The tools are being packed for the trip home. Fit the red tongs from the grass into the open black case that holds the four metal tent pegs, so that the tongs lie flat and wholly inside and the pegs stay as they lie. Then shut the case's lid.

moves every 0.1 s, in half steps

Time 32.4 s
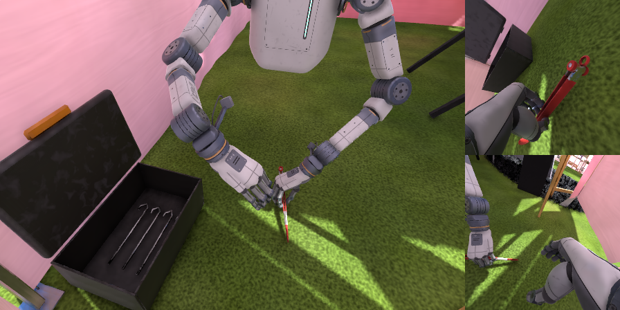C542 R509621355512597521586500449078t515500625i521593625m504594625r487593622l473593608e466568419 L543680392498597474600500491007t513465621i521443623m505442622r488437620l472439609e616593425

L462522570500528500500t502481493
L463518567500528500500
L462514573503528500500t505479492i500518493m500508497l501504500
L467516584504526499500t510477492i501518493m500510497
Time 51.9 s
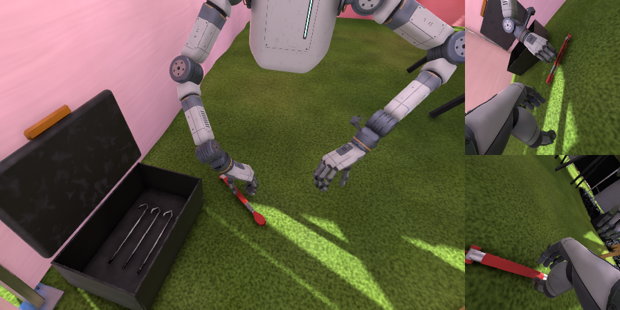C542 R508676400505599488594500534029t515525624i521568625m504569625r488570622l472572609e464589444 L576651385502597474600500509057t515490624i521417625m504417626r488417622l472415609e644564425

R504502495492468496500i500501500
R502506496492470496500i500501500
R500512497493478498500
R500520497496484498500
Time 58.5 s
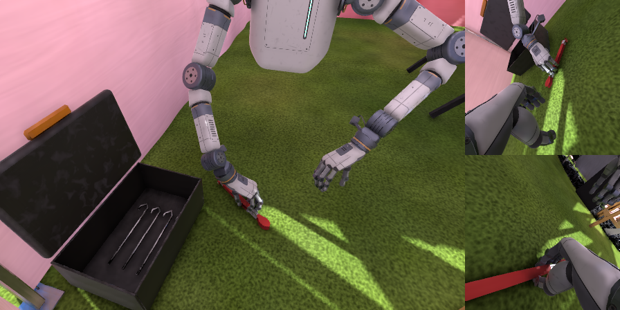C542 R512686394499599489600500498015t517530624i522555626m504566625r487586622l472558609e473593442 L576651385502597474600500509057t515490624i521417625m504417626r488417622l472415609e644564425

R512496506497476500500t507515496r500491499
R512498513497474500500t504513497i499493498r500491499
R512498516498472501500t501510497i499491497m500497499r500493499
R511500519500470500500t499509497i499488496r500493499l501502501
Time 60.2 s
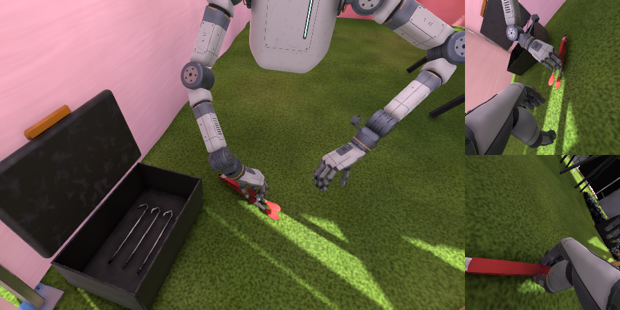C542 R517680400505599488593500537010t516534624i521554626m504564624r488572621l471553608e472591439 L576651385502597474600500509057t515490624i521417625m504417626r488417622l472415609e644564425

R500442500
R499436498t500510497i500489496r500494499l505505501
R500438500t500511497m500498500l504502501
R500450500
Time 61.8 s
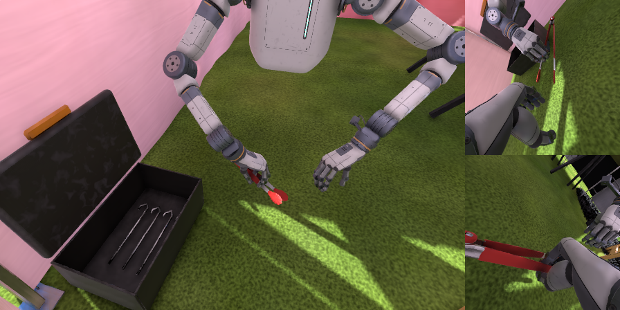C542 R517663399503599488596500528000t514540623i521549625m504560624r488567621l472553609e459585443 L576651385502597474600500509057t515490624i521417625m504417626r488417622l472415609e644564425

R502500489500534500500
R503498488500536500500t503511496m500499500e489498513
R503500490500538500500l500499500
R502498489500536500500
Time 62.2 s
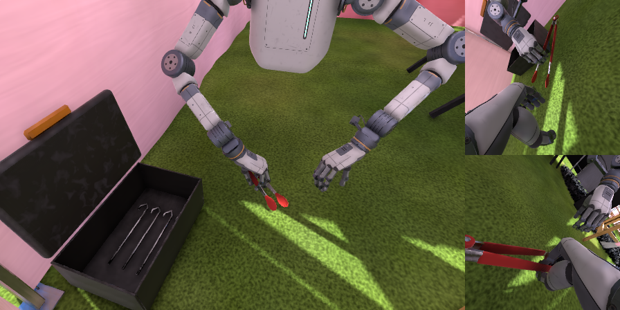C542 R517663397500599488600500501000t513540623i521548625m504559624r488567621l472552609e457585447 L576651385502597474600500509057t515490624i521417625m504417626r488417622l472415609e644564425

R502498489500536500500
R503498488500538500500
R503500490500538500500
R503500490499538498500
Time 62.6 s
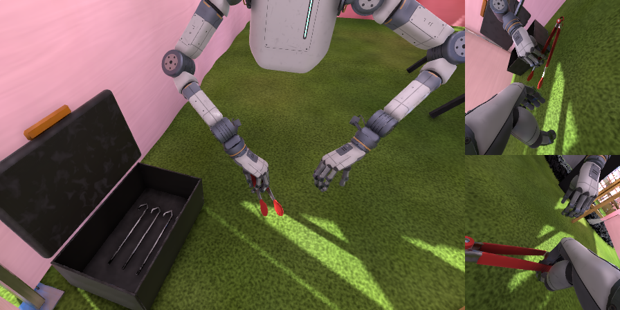C542 R518663394496599489596501474000t513541623i521548625m504559624r488567621l472551609e457587450 L576651385502597474600500509057t515490624i521417625m504417626r488417622l472415609e644564425

R504500492499538498500
R505502496500538497500
R506504498500538497500
R506504501500536497500
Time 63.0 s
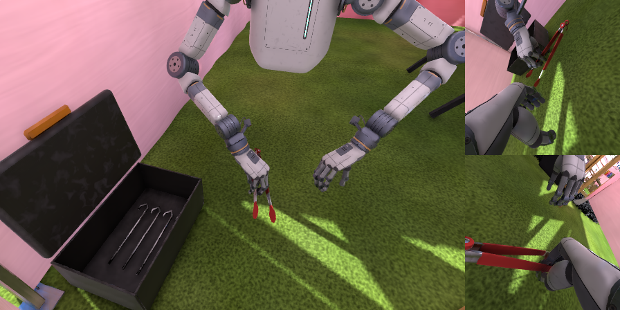C542 R519663393495599490585499448000t513541623i521548625m504559624r488567621l472551609e460591457 L576651385502597474600500509057t515490624i521417625m504417626r488417622l472415609e644564425

R506504501498538497500
R506504501498538497500
R506506501499536498500
R507506500499536498500
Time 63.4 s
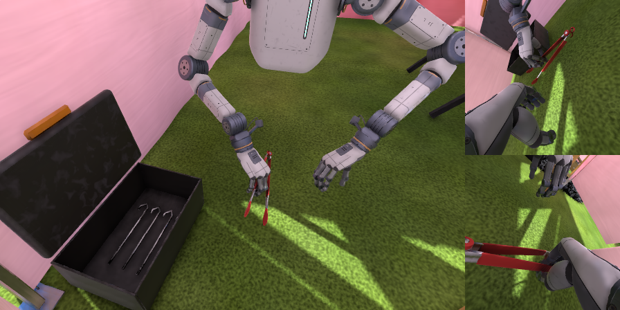C542 R520664393494599490568497427000t513541623i521548625m504559624r488567621l472551609e467596466 L576651385502597474600500509057t515490624i521417625m504417626r488417622l472415609e644564425

R508504501499538496500
R507504502498538497500
R507506502498536497500
R508510504498536497500
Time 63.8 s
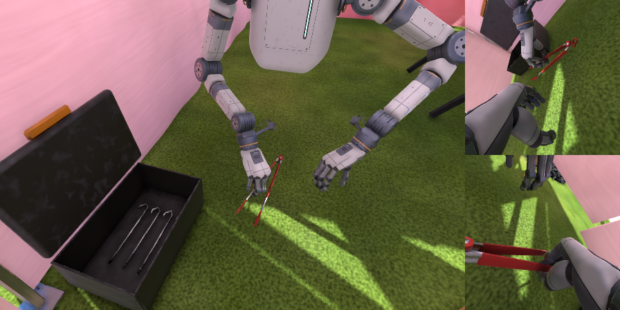C542 R521665394495599491544494411000t513541623i521548625m504559624r488567621l472551609e480601475 L576651385502597474600500509057t515490624i521417625m504417626r488417622l472415609e644564425

R506514505499536498500
R509518508497536500500
R510520510496536498500e563500525
R509522513496538498500e552498516
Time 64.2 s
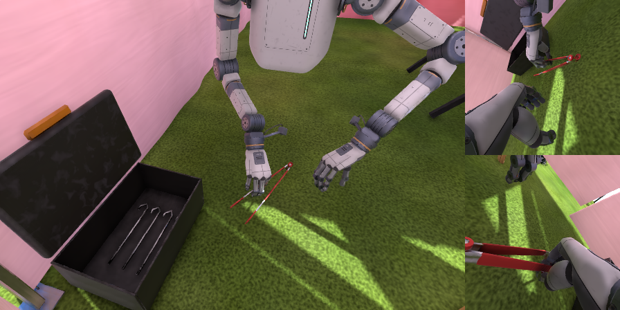C542 R523669395494599491518492402000t513541623i521548625m504559624r488567621l472551609e495602482 L576651385502597474600500509057t515490624i521417625m504417626r488417622l472415609e644564425

R510522510494538499500e545498511
R510522510496534498500e545498507
R507522510496528498500e534498500
R504526509497522500500e520498493
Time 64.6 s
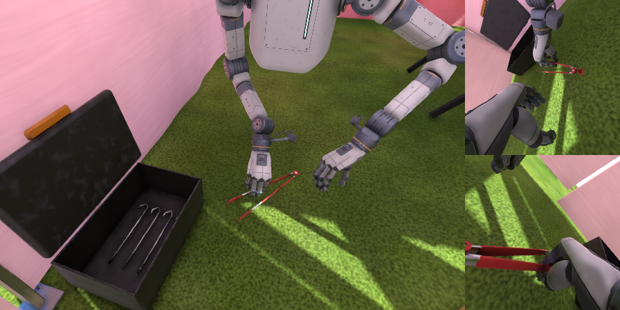C542 R525674397493599489493489401000t513541623i521548625m504559624r488567621l472551609e503601483 L576651385502597474600500509057t515490624i521417625m504417626r488417622l472415609e644564425

R503528508497514500500e505502486
R501528504497508500500e493504483
R498532504e485506479
R497532502e486506478
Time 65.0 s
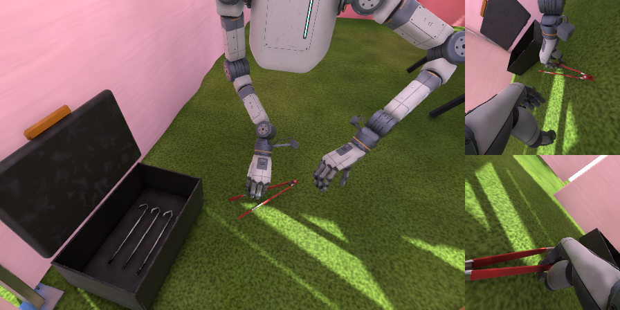C542 R525681399493599488486487402000t513541623i521548625m504559624r488567621l472551609e503602480 L576651385502597474600500509057t515490624i521417625m504417626r488417622l472415609e644564425

R498528504
R498522504
R500516503
R500508500i499491497
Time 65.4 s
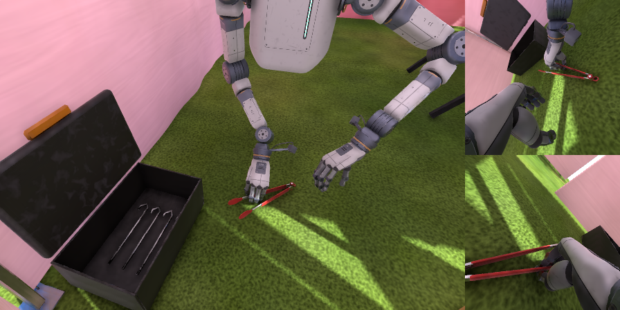C542 R525686399493599488486487402000t513541623i521548625m504559624r488567621l472551609e502602477 L576651385502597474600500509057t515490624i521417625m504417626r488417622l472415609e644564425

hold
hold
R500500500501496502500t503508498i500494498
R498500501501488502500t501503499i500498499
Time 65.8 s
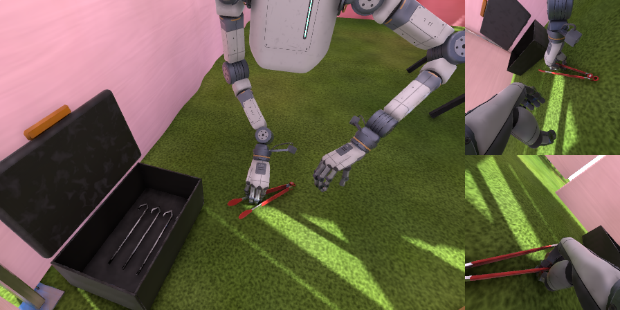C542 R525686399492599489487488402000t513541623i520548625m504559624r488567621l472551609e502602477 L576651385502597474600500509057t515490624i521417625m504417626r488417622l472415609e644564425

R498500501501480502500t500499500i500501501m500501500r500501500l500501500
R498500501500474503500t501494500i500507500m500506500r500506500l500507500
R498498501500470503500t502487501i500518501m500513501r500512500l500517500
R497498502501468504500t502487501i500518500m500509501r500512500l500517501
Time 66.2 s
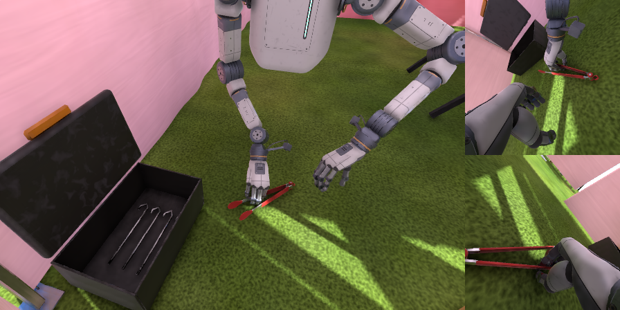C542 R525686400493599488502488401004t513538623i520552626m504562624r488571621l472554609e497603477 L576651385502597474600500509057t515490624i521417625m504417626r488417622l472415609e644564425

R497498502501468504500t502487501i500516500m500503501l501513500
R498498501500468503500t501490500i500506499m500499500r500505500l501508499
R500498497501468502500t501491501i500501500m500499500r500500501l503509499
R502500496501470502500r500496500l504512499
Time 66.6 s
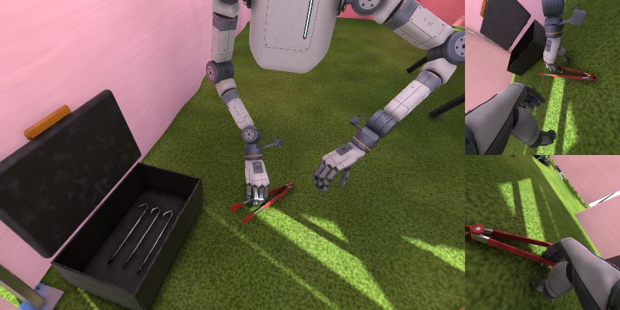C542 R523686401492599486528489405030t515524624i520569625m504569625r488582621l471562608e487602476 L576651385502597474600500509057t515490624i521417625m504417626r488417622l472415609e644564425

R505498494501474502500r500492500
R508500494501480502500r500490500l503514500
R510500493i501498500r500493500l505517500
Rt498499501m500498500r500491500l505521501
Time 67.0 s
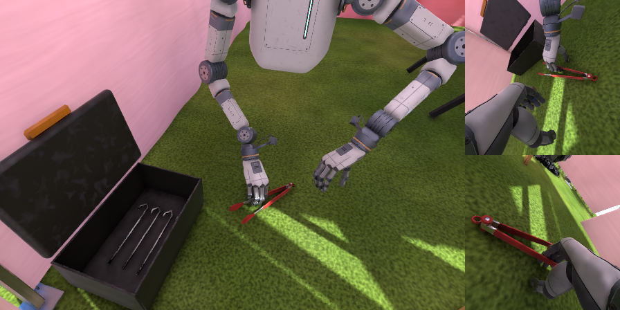C542 R522686401492599485538490408033t516522624i521570626m504570626r487576622l471560607e482601474 L576651385502597474600500509057t515490624i521417625m504417626r488417622l472415609e644564425

Ri501497499m500497499r500491499l505523501
Rt498500501r500490498l505524501
Rt499501500r500489498l506525500
Rt500501499i499499499m500498499r500490497l506528500
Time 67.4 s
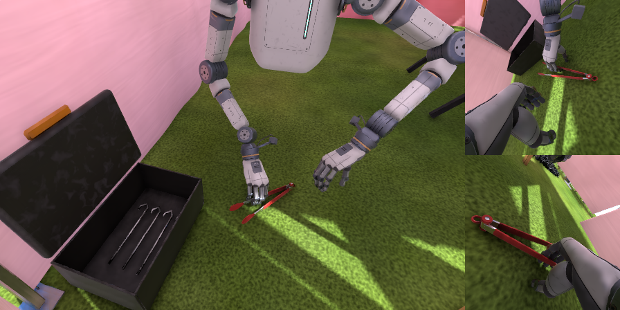C542 R522685401492598485538489408033t515522625i522570626m504570626r487576623l471561607e482601474 L576651385502597474600500509057t515490624i521417625m504417626r488417622l472415609e644564425

R511502492501498494500r500489497l506529499
R514500492501502492500r500488497l504530499
R516500491502508489500m500497498r500486496l503529498
R514500489501512487500t500498500i500500499m500499498r500487496l501534495
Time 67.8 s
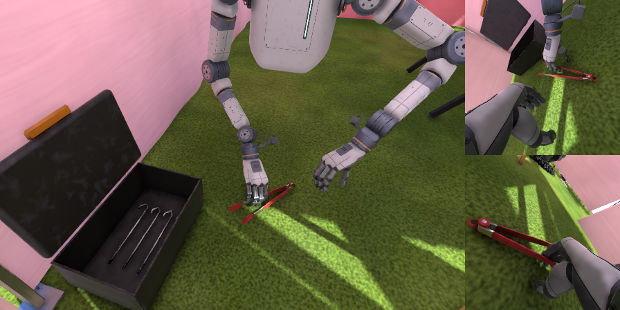C542 R523685401494599484532486406034t515523624i521571625m504572626r487578623l471566610e485602477 L576651385502597474600500509057t515490624i521417625m504417626r488417622l472415609e644564425

R514500489501516484500l503534494
R513498488500518483500r501485495l503533493
R514496485500520483500r501482495
R513496483500520483500i500500501r501480495l500528494e525502497
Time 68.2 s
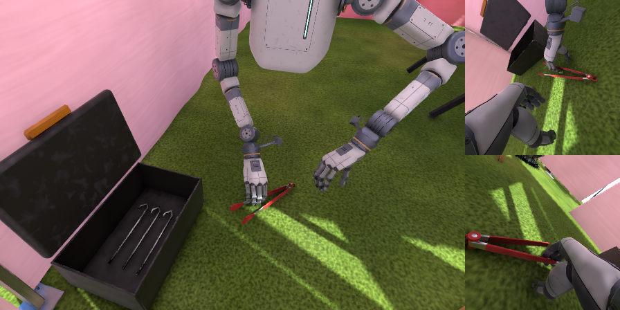C542 R524685401502598483514483403036t515521624i521571624m504573625r488581622l471573609e494602481 L576651385502597474600500509057t515490624i521417625m504417626r488417622l472415609e644564425

R512496486501514487500i500501501r500479495e501502487
Rr500478494l500525495e472502476
Rr501478494l502525495e459502471
Rr501477494l502524495e457500469
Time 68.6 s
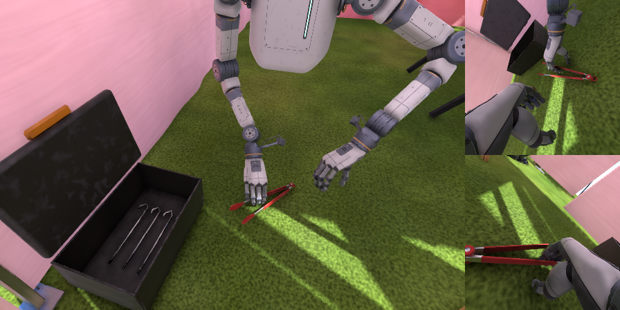C542 R525685400505598482505482402036t515521624i521572625m504572625r487579622l468575609e492602480 L576651385502597474600500509057t515490624i521417625m504417626r488417622l472415609e644564425

Rl501523495e457500465
Rm500499500r501476493l501522496e457498462
R504500492r501475493e462498461
R504500492499500496500t500498500i500502500m500502500r501477493l501524495e475498469
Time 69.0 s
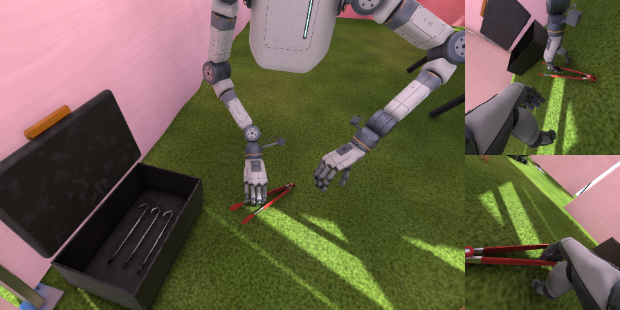C542 R525685400505598482505482402036t515521624i521572625m504571624r487578622l466575610e485602474 L576651385502597474600500509057t515490624i521417625m504417626r488417622l472415609e644564425

R506496491498512491500m500503501l502524494
R507496490499520486500l503524494
R509496488498520484500
R512494489497518485500t500498500i500502500m500503500r501486495e512502496
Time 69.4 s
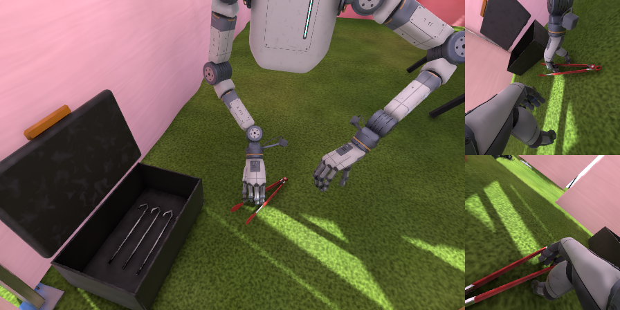C542 R526684399511597479489481403040t515519624i521574625m504574625r488570620l463581609e487602474 L576651385502597474600500509057t515490624i521417625m504417626r488417622l472415609e644564425

R511494492497518485500r501489496e509502496
R510492490496514488500i500503500l506516495
R510494493497512490500t501499500r500492497l507515495
R506496495498508494500i500502500r499494498l509512496
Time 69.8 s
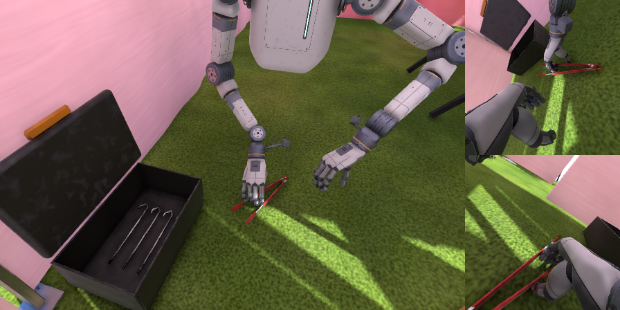C542 R527684398516596476474481405045t513517624i521576625m504576625r489568619l461589607e489602474 L576651385502597474600500509057t515490624i521417625m504417626r488417622l472415609e644564425

R505496496t503500500i500501500r499495499l511509497
Ri500499500r499497499l512507498
R505496496499498498500i500499500r498498500l513505498
Rt503501500r498499500l515504498
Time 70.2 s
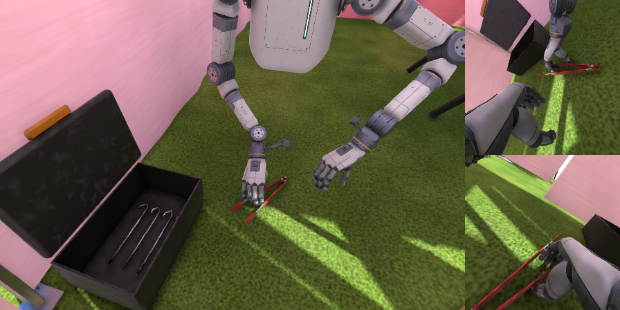C542 R527683398516596476472481406045t514516624i521576625m504577625r489570619l462590607e489602474 L576651385502597474600500509057t515490624i521417625m504417626r488417622l472415609e644564425

Rt504491500i500509500m500509500r497507502l511513496
R508496497t503489500r497509502l513510498
R509496498t503489500i500508500r497510502l512511497
R508494497t500495500m500503500r497510501l514507498
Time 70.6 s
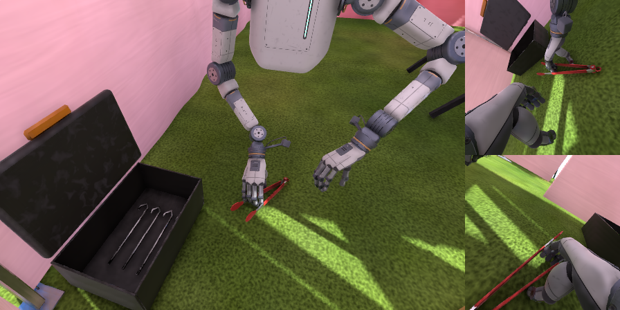C542 R527684399517596476471482406064t517506624i521585625m504585625r488581622l464594607e489602475 L576651385502597474600500509057t515490624i521417625m504417626r488417622l472415609e644564425

R509494498t498500500r497511500l515506497
R507494500t498502500r497509500l516504498
R508492501r498506500l515504498
R507490500l514502499
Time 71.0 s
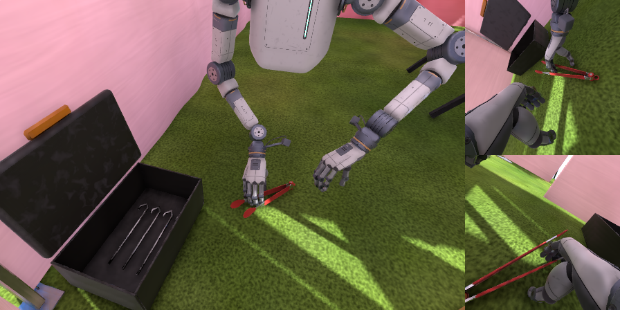C542 R527683400517596476472481406064t516507624i521586625m504586625r487593622l469594607e489602476 L576651385502597474600500509057t515490624i521417625m504417626r488417622l472415609e644564425

R505486496r498499500l513502499
R501480494r498497500l513502499
R495478496r498495500l510500499
R494476495r498494500l509501499
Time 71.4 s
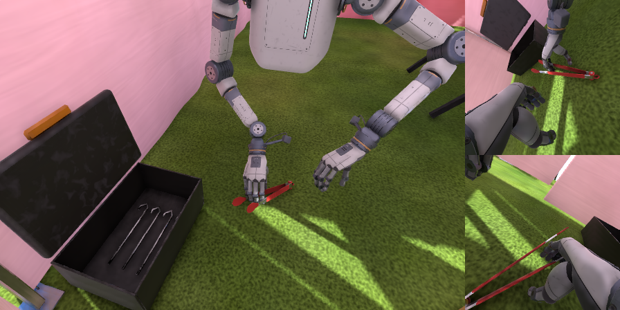C542 R527679399517595476473481406064t516507624i521586625m504586625r487592621l474591608e488602477 L576651385502597474600500509057t515490624i521417625m504417626r488417622l472415609e644564425

R494478495r498493500l508500500
R495484496l507500500
R496490498r498494500
Rl505502499
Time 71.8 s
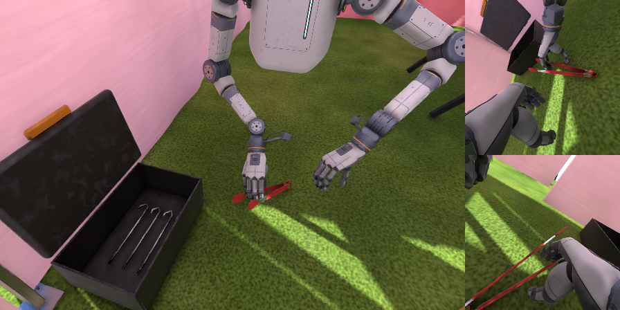C542 R526676398517595475473481406064t516507624i521586625m504586625r488588621l474587610e486601478 L576651385502597474600500509057t515490624i521417625m504417626r488417622l472415609e644564425

Rr498495500
Rl505501499
Rl503503499
R502500499502502499500l502504499
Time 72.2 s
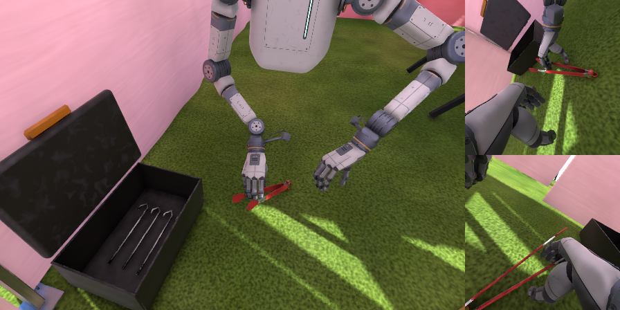C542 R526676398517595476473481406064t515507624i521586625m504586625r487587622l474585610e485601478 L576651385502597474600500509057t515490624i521417625m504417626r488417622l472415609e644564425

R500502497505504496500l502503499
R498504494511508494500l502504499
R497506492516512491500l502504498
R498506491519516489500r500497500
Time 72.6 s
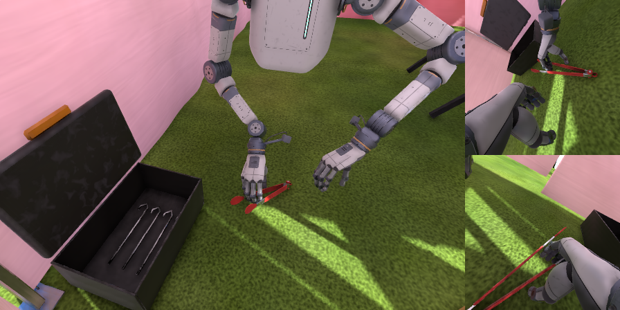C542 R526677397521596483465491407064t515507624i521586625m504586625r486587622l473586610e486602476 L576651385502597474600500509057t515490624i521417625m504417626r488417622l472415609e644564425

R497508492521518487500l501504498
R497510492523516488500r500498500
R497510492523516488500l500504499
R498510491522518486500
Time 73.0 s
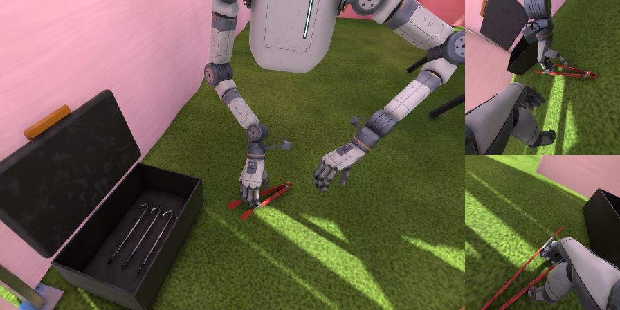C542 R526680396529596496454511412064t515507624i521586625m504586625r487586621l471587609e487602471 L576651385502597474600500509057t515490624i521417625m504417626r488417622l472415609e644564425

R497510492522518486500t500501500
R497506492519514489500r500499500l501502500
R498504494514510492500
R499504498509506496500l502501500
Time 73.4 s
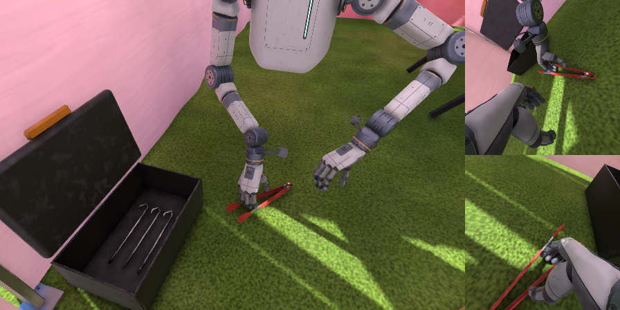C542 R526681395536593505447525419063t515508624i521586625m504586625r487586621l471589609e488602466 L576651385502597474600500509057t515490624i521417625m504417626r488417622l472415609e644564425

R500502500
Rl502500500
Rr500499500
Rr501500500
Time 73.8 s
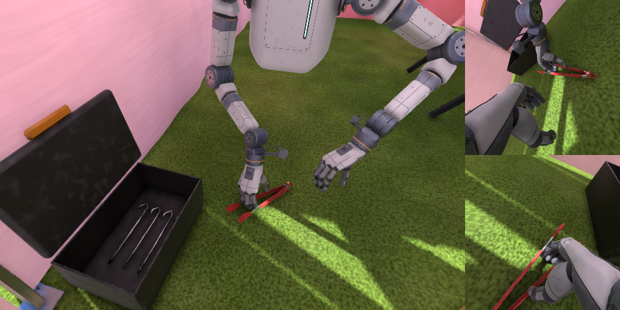C542 R526681395537593506447526420063t515508624i521586625m504586625r488586621l472589609e488602466 L576651385502597474600500509057t515490624i521417625m504417626r488417622l472415609e644564425

R500500500498500501500r500501500
R500502500496502505500
R500502500494500509500l501500500
R501502502492500513500e508500501
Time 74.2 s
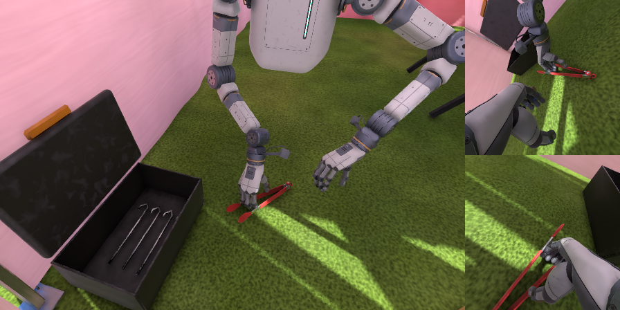C542 R525682395532595503446522419063t515507624i521586625m504586625r488588621l472588609e489603466 L576651385502597474600500509057t515490624i521417625m504417626r488417622l472415609e644564425

R501502502490500517500l501500500
R503502500490500520500r499499500
R502502503490500520500
R505502504490500520500
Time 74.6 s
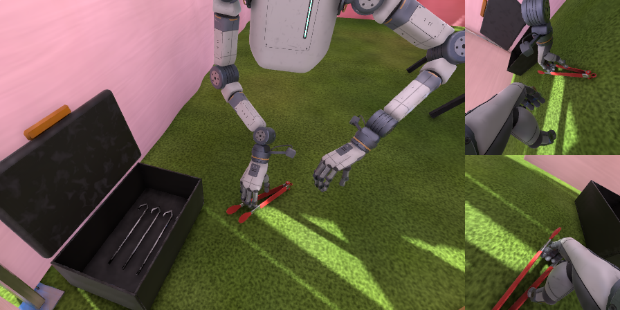C542 R525681395521598497443509418065t515505624i520585625m504586625r488588622l471587610e492603467 L576651385502597474600500509057t515490624i521417625m504417626r488417622l472415609e644564425

R505504504489500523500t500503501r499498500
R506504505488498524500t500504501r499498500
R508502504487498522500t500505501i502501500r500499500
R508502504485498521500t499506501
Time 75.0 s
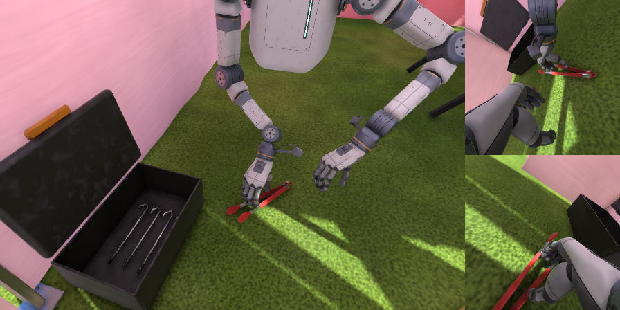C542 R525680395508599491443497418066t515505624i519585625m504586625r487586622l473588609e497603468 L576651385502596474600500509057t515490624i521417625m504417626r488417622l472415609e644564425

R505496504489498518500i503502500
R504488502492498513500t500506500l499500500
R502480499t499502500i502501500
R502476499t500499500i500499500
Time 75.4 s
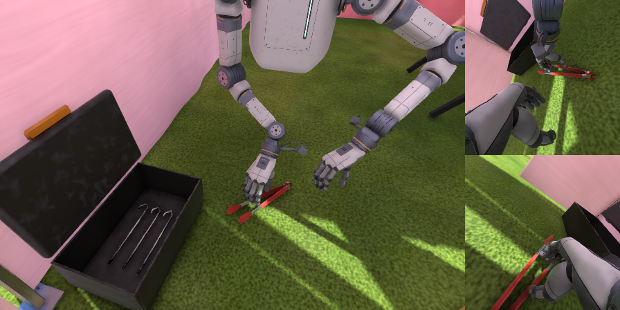C542 R526676395500599486444488418061t515510625i522586625m504586625r487587621l472588609e498603469 L576651385502597474600500509057t515490624i521417625m504417626r488417622l472415609e644564425

R498482501t500498500i499500500
hold
hold
hold
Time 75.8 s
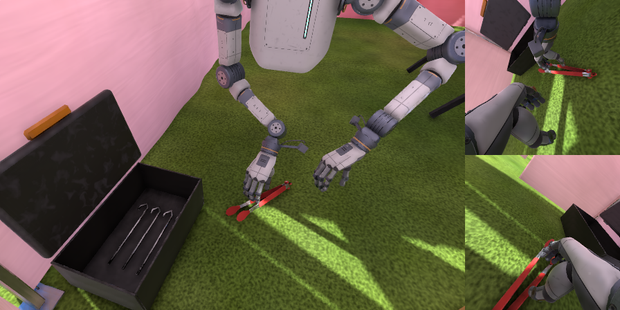C542 R526674395500599485444488418063t515508625i521586625m504586625r487587621l472588609e498603470 L576651385502597474600500509057t515490624i521417625m504417626r488417622l472415609e644564425

hold
R499498498498496501500t500495500i500504500m500505500r500504500l501503499
R499494498497490500500
R496490498494484499500
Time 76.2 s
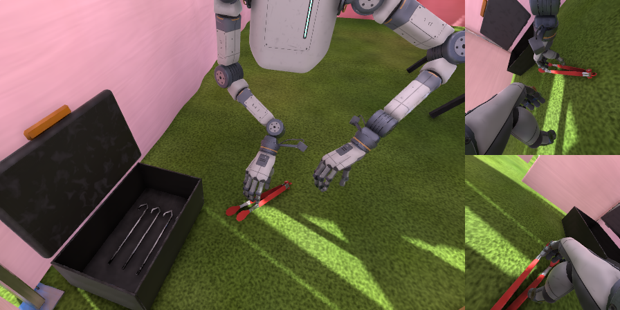C542 R525674395500599484448486416071t515504625i521589625m504590625r487590622l473591609e496603471 L576651385502597474600500509057t515490624i521417625m504417626r488417622l472415609e644564425

R494488499493476500500m500501500l500502499
R493486498490470500500
R492484496490466500500
R491484494492466499500l500499501
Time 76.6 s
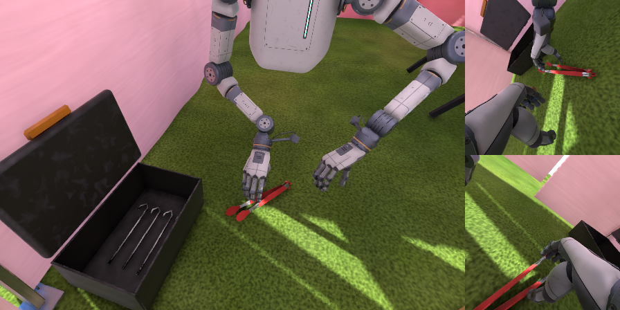C542 R524670394504597478469480407072t515503625i521590625m504590625r487590622l473592608e487602473 L576651385502597474600500509057t515490624i521417625m504417626r488417622l472415609e644564425

R491486494490466497500l500498501e442488498
R491492494489466496500l500499501e444486494
R489496496491466494500l500501500e448486494
R491498494491466494500e454486494
